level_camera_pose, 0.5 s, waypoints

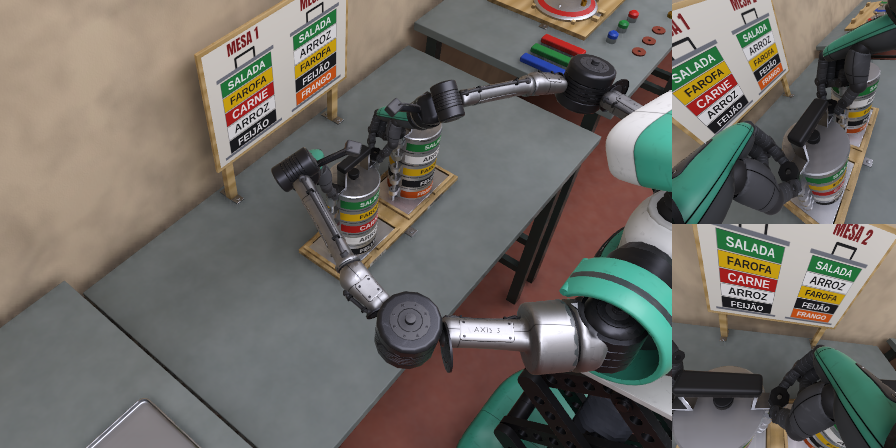R 87 963 1013, -31 94 -16, -45 1 89, 10, tips 15 29 124, 15 63 125, 7 45 63, -10 43 56, -22 41 51. L -9 965 906, 34 94 9, 22 1 -98, 10, tips 19 -29 124, 15 -63 125, 7 -45 63, -10 -43 56, -22 -42 51. Base. Camera 1201, 0 76 65, 100 0 0
R522741503469594484455501589010t500500500i500500500m500500500r500500500l500500500 L498741476534594509522501402010t500500500i500500500m500500500r500500500l500500500 B500500500

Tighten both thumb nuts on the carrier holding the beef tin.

R522741503469594484456501590000t514540481i509463481r500500499l501500501 L498741476534594505513501401000t494461480i508539478
